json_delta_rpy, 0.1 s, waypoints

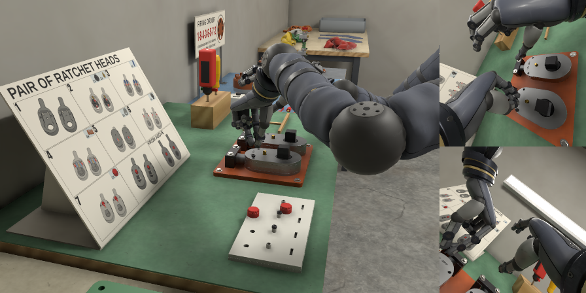R 581 -34 146, 85 20 -48, 43 25 87, 87, tips 15 -4 124, 23 97 125, 6 97 125, -10 40 66, -21 39 60. L 553 60 75, 0 1 -100, -69 72 1, 0, tips 15 -38 124, 24 -52 126, 7 -52 126, -10 -40 63, -21 -40 57. Base. Camera 366 967 422, 27 -89 -37, -96 -29 0

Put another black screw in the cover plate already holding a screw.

{"right": {"position": {"x": -0.2, "y": -0.3, "z": 0.3}, "rotation": {"roll": -0.7, "pitch": 0.1, "yaw": 0.5}, "grip": 0.91, "thumb": {"thumb_x": -0.3, "thumb_y": -0.7, "thumb_z": 0.0}, "index": {"index_x": 0.0, "index_y": 0.2, "index_z": 0.3}, "middle": {"middle_x": 0.0, "middle_y": -0.1, "middle_z": -0.2}, "ring": {"ring_x": -0.1, "ring_y": 1.0, "ring_z": -1.0}, "little": {"little_x": 0.3, "little_y": -0.1, "little_z": 0.0}}, "left": {"position": {"x": -3.4, "y": -30.3, "z": -12.0}, "rotation": {"roll": -0.2, "pitch": 0.0, "yaw": -8.4}, "thumb": {"thumb_x": 0.4, "thumb_y": -4.4, "thumb_z": -1.2}, "index": {"index_x": -0.4, "index_y": 2.7, "index_z": -0.8}, "middle": {"middle_x": -0.2, "middle_y": 2.6, "middle_z": -1.2}, "ring": {"ring_x": 0.0, "ring_y": 0.0, "ring_z": -0.2}, "little": {"little_x": 0.2, "little_y": -0.1, "little_z": 0.0}}, "base": {"forward": 0.0, "left": 0.0, "turn_left": -0.1}}
